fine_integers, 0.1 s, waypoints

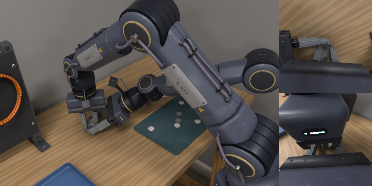R 393 532 17, 7 85 -52, 100 -9 0, 49. L 392 540 17, 0 0 -100, 9 100 0, 22. Camera -311 517 609, 80 -16 -57, -23 -97 -4
39304,53208,1698,-16784,-15335,-9463,4942,39163,53971,1658,-1347,-31386,-25,2161

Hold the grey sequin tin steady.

39266,53147,1629,-16808,-15345,-9429,4758,39154,53936,3869,-1335,-31401,-38,2217
